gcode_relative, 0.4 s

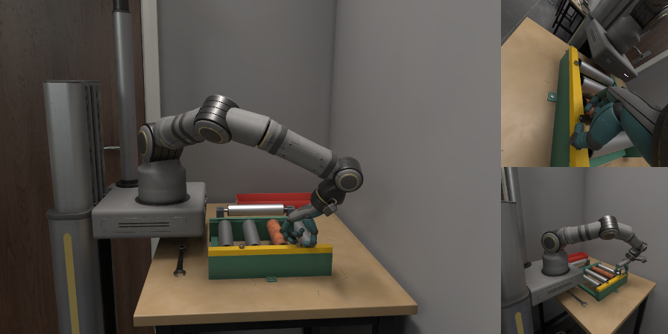R 407 -191 75, 0 -1 -100, -81 59 -1, 15, tips 14 21 90, 14 59 92, 5 37 62. Base. Camera 207 -1098 465, 9 97 -21, 100 -9 1

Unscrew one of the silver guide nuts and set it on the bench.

G91 G1 X-0.2 Y-0.9 Z0.6 A0.2 B-0.2 C-6.9 S14.7
